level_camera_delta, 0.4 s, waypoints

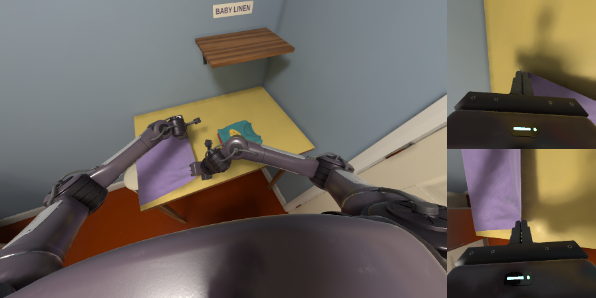R -119 611 277, -50 85 17, 84 43 32, 2. L -219 610 541, -15 74 65, 27 66 -70, 2. Base. Camera 670, 0 83 55, 100 0 0

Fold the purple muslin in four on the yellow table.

R535515512503502492498 L537515512502499503499 B501500500
